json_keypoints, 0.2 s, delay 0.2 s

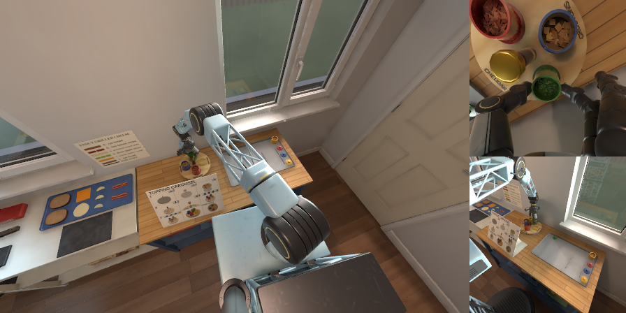R 816 349 105, -2 -1 -100, 50 87 -1, 50, tips 0 -40 176, 30 96 176, 0 33 178, -30 106 171. Base. Camera 9 187 1168, 54 -13 -83, -24 -97 0
{"arm": {"points": [818.0, 349.4, 224.9, 798.4, 318.4, 105.4, 833.2, 379.1, 104.4], "thumb": [0.0, -40.3, 175.5], "index": [30.3, 95.5, 176.4], "middle": [0.0, 33.0, 177.7], "ring": [-30.3, 106.2, 171.5]}, "base": [0.0, 0.0, 0.000]}

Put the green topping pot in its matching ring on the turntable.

{"arm": {"points": [818.0, 349.2, 217.7, 802.2, 324.7, 98.1, 829.6, 372.4, 97.4], "thumb": [0.0, -30.0, 173.6], "index": [30.3, 95.4, 176.4], "middle": [0.0, 18.1, 173.9], "ring": [-30.3, 107.6, 170.8]}, "base": [0.1, 0.0, 0.000]}
